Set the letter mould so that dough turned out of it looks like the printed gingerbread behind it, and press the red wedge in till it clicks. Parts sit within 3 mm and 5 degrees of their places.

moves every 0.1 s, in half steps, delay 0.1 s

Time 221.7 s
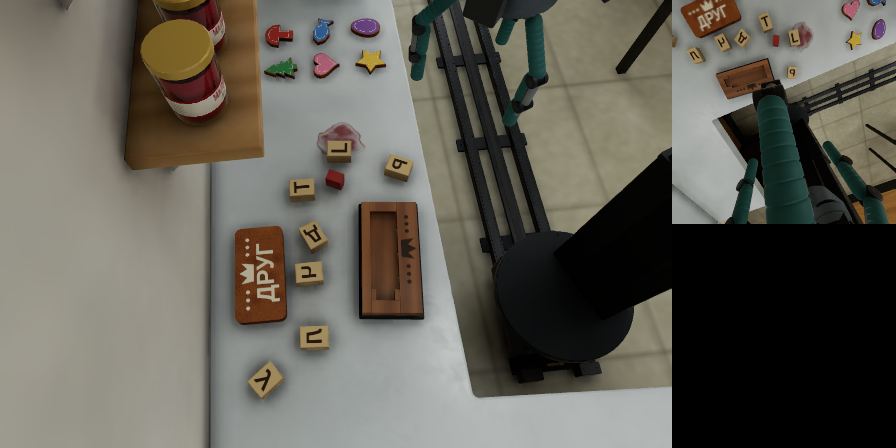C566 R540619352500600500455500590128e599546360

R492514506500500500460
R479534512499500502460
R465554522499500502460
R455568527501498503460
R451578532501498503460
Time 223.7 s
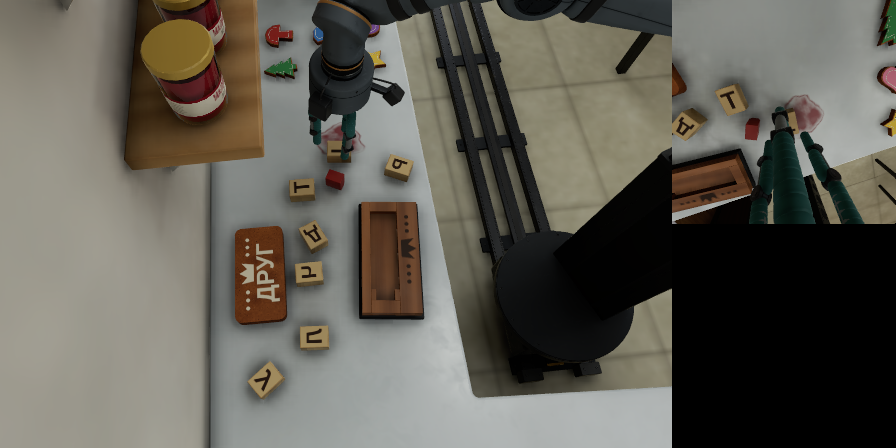C566 R495694381493600500451497587054e555599373

R490510505
hold
hold
hold
hold
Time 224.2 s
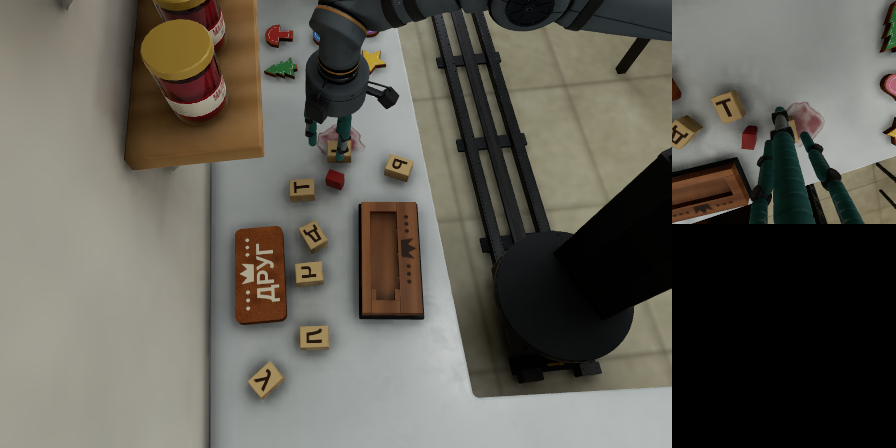C566 R493696381492600500451496587054e554601373

R500504500
R497510501
R496516501
R497520501
R497522501
R497520501
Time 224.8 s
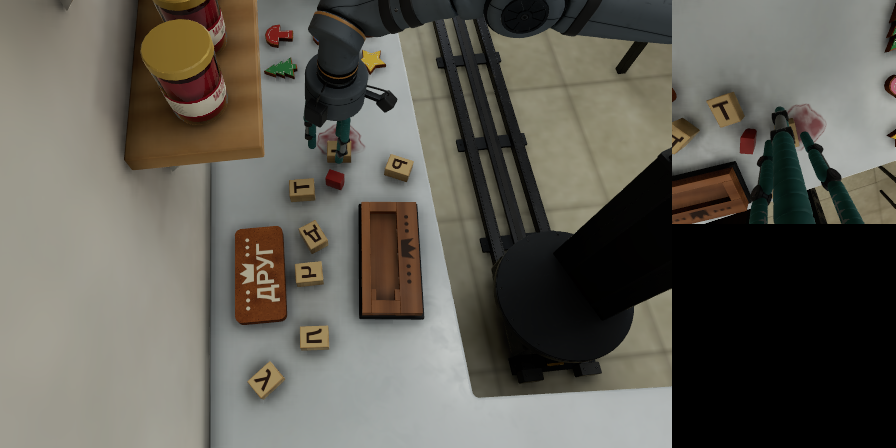C566 R493699382492600500451496587054e554605373

R500516500
R498508499499500502475
R500504500
R499504502
R500502500
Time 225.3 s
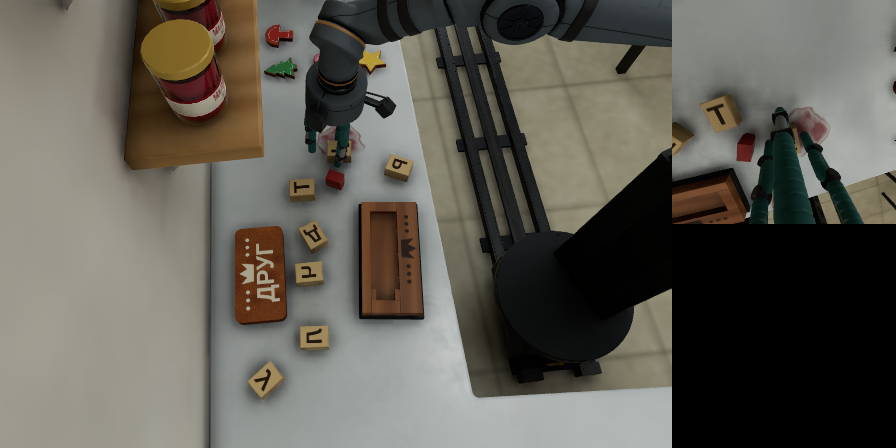C566 R493702382491600500451496587047e553607373

hold
hold
hold
hold
R500486500
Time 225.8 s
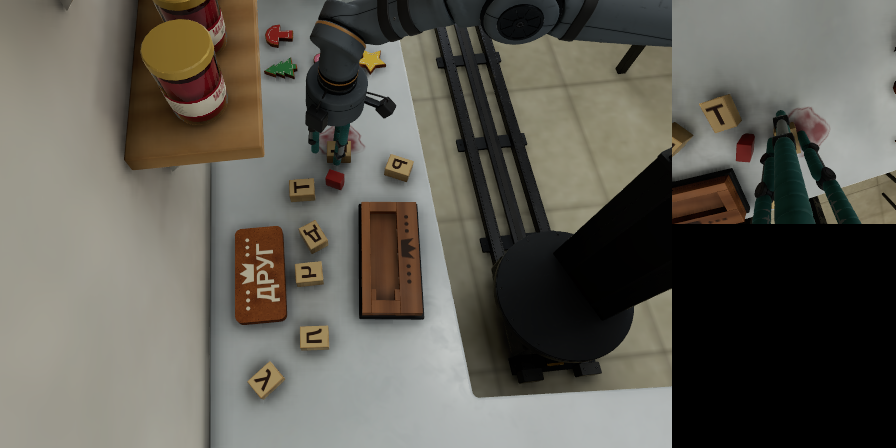C566 R493702382491600500451496587042e554607373

R501468498
R506454489
R515450476
R528460450
R538476426
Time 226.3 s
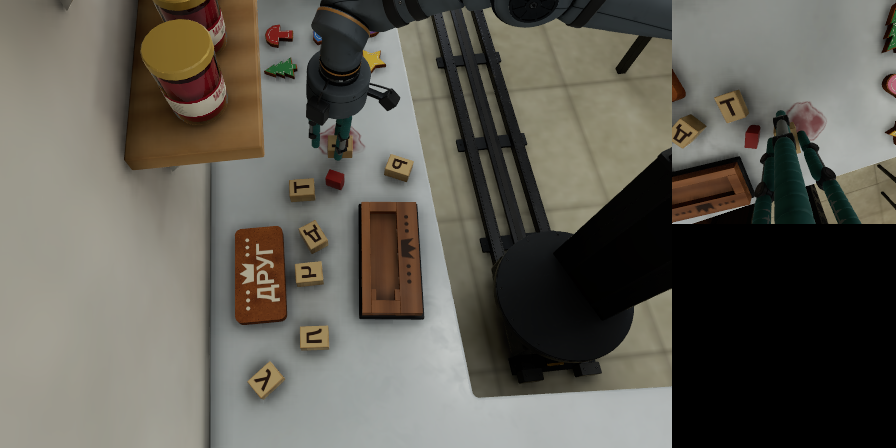C566 R494692378490600500451495587042e556593370

R546490410
R551496401e522452448
R553498402
R551498408
R543504420
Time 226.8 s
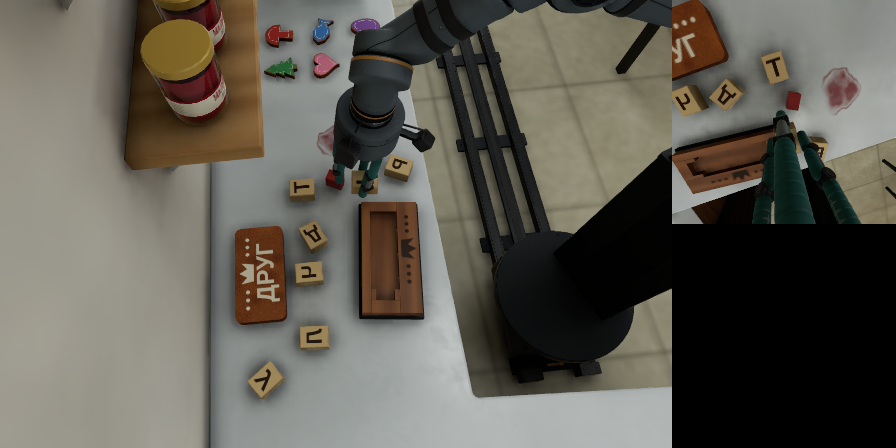C566 R507690353490600500451495587042e562579355

R531512436
R517514464
R507510486
R503506499
R502502501
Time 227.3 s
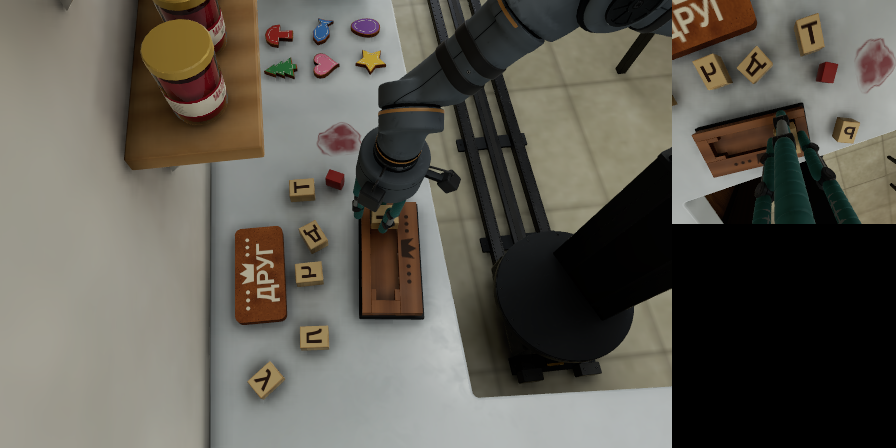C566 R513693341491600500451495587042e562579349

hold
hold
hold
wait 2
R500502500
R497504501
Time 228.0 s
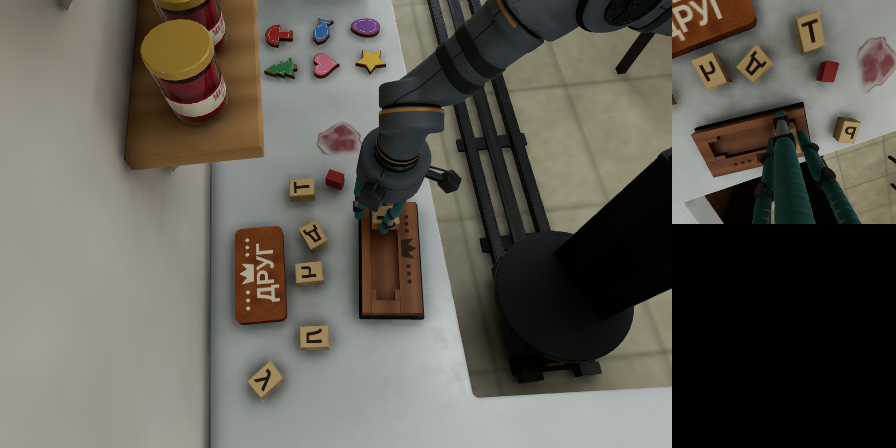C566 R513693341491600500451496587042e562579349

R497506503
R497508501
R498508499
R500508500
R500510500
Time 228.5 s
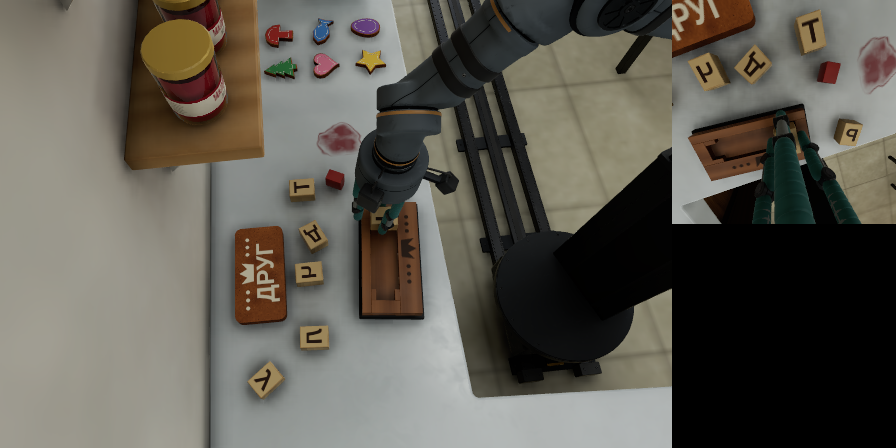C566 R513695341491600500451496587042e562580349

R499510502
R499510502
R501510503
R501506503
R499502502
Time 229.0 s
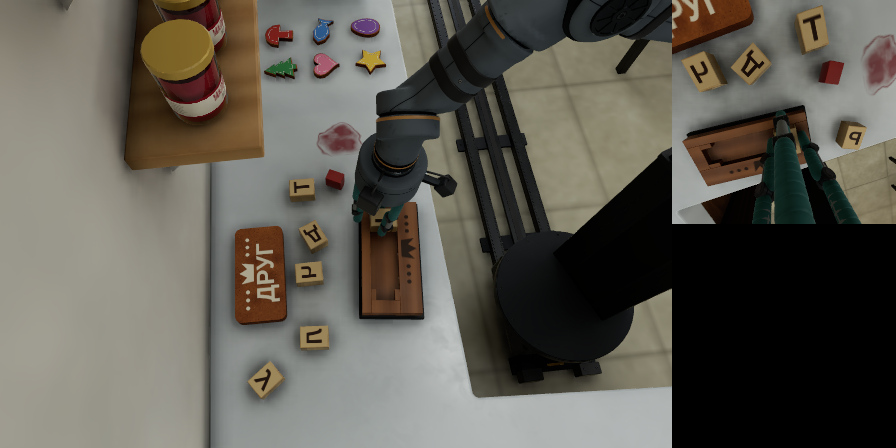C566 R513698342491600500451496587042e561582350

hold
hold
R500502500500500500510
R500502500500498500509
R500500500
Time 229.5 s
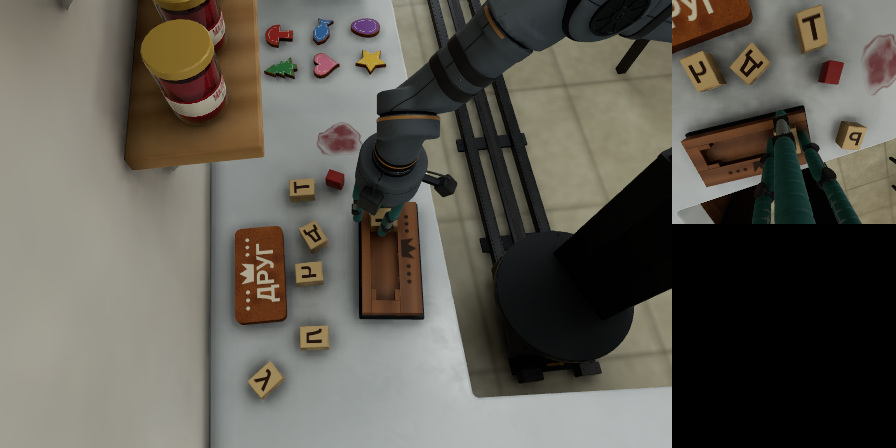C566 R513698342491600500451496587049e561582350

hold
hold
hold
R498486499
R499472497
R494462487499498504500
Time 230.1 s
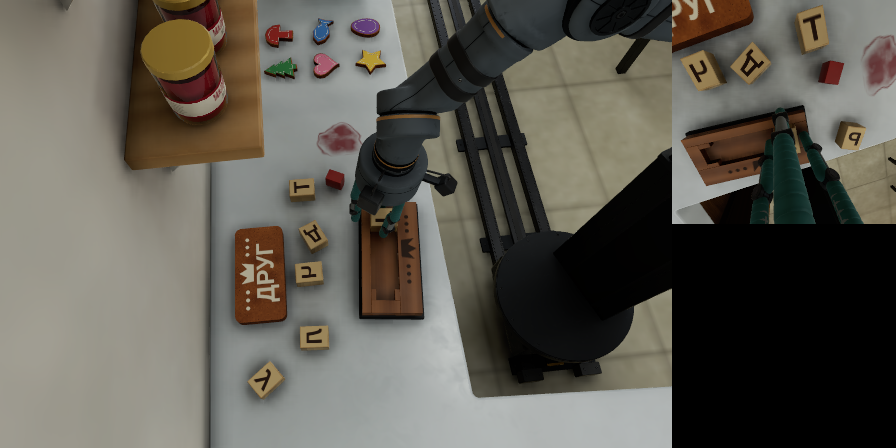C566 R512695342491600500450496587051e562580350

R484462473495492507504
R468474451490484509500
R454490431489478513500
R446504418488474517500
R442508410486472521500
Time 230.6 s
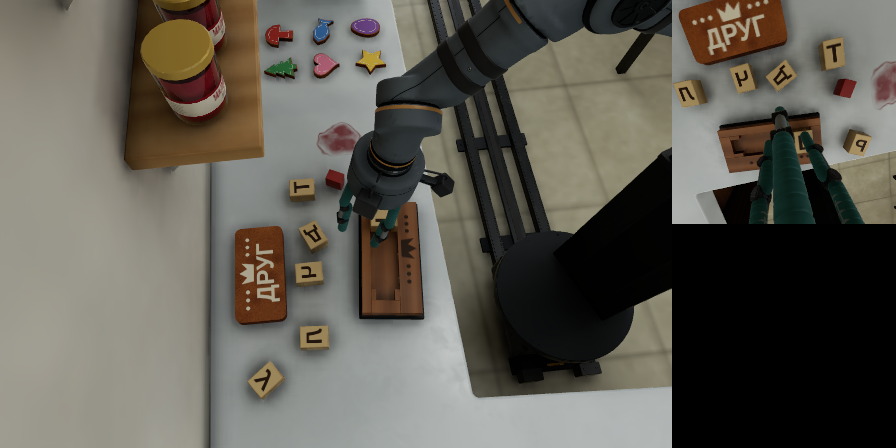C566 R505689330483598491440496580055e562580346

R441508408486472523500
R440508409485472524500
R440508409487472525500
R439508409486474527500
R439508407488474528500
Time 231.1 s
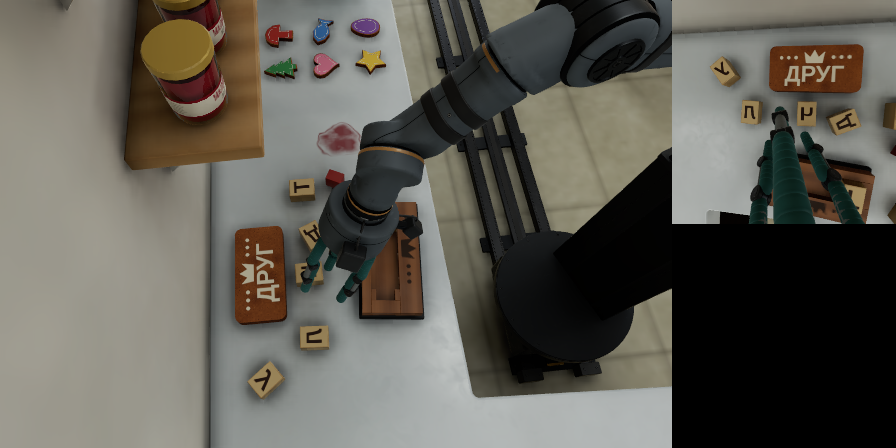C566 R488691305468591474422490562055e559593339

R440508409490476528500
R439508407490476530500
R440508409490476530500
R444508417492478529500
R452506430493484527500
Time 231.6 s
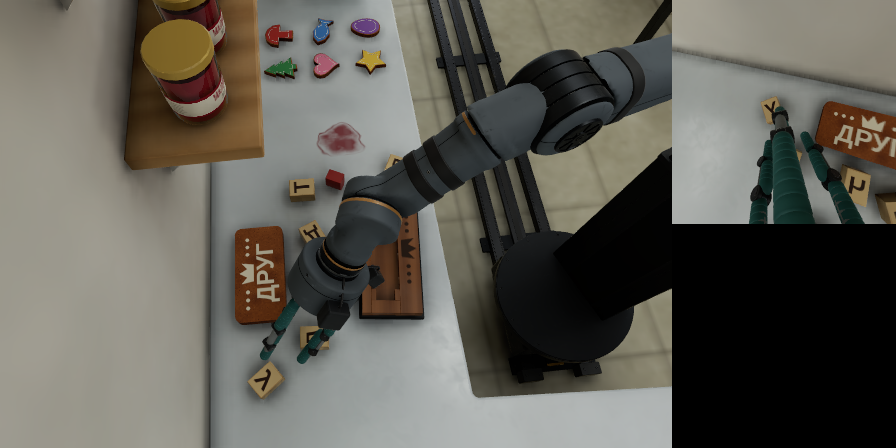C566 R473694280454578457414474544055e557615330

R466504452493490519500
R479502474496494511500
R491500490
R496500499499500504500
hold
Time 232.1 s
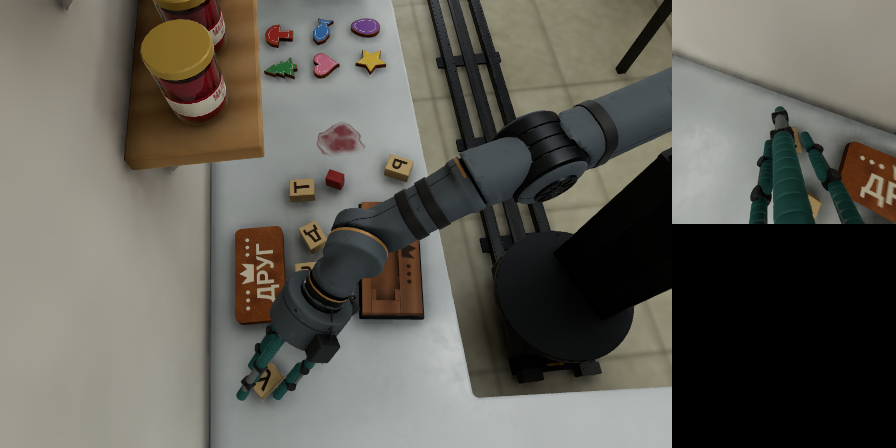C566 R466695271449571452415465538055e557625327

hold
hold
R498506499
R497512501
R496518501500502500500
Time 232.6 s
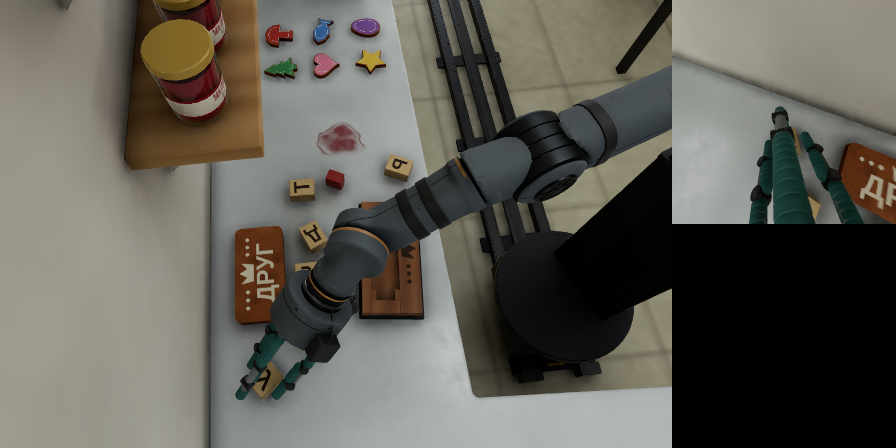C566 R466695271448571451415464539055e557626327

R495520502
R496522501
R497520501
R501516498
R500508500500502500475
